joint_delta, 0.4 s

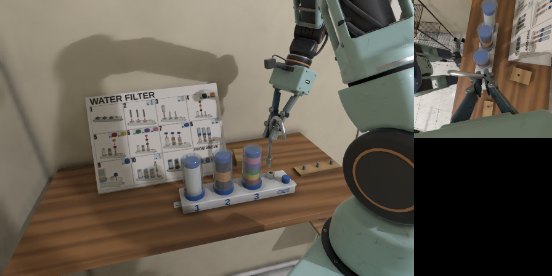R joints 12 30 -44 109 39 74 -157, 358 -213 1041, 6 42 -91, 99 -14 0, 8. Torso joints 414. Base. Camera 0 335 1367, 67 -58 -47, -68 -74 -5

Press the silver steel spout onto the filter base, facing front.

R508502503511499491483492 B500500500
